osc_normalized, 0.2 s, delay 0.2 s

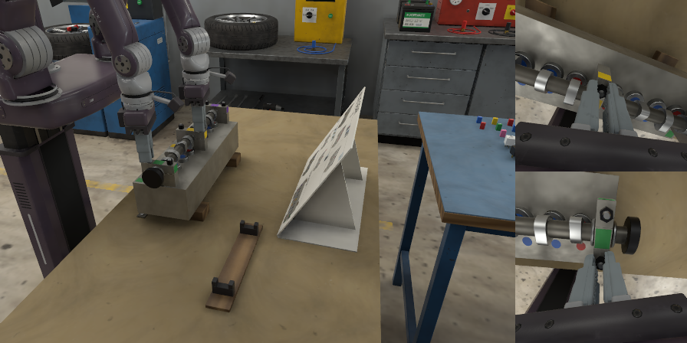R 349 -207 192, -1 0 -100, 27 -96 0, 12. L 407 -8 192, 0 0 -100, 17 -99 0, 12. Base. Camera 807 -970 627, -21 85 -49, 97 24 0

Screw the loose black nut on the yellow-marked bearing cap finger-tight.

[0.000, 0.000, 0.000, -0.008, -0.009, 0.006, 0.53, 0.002, 0.000, -0.001, 0.010, -0.003, -0.010, 0.42, 0.000, 0.000, 0.000]
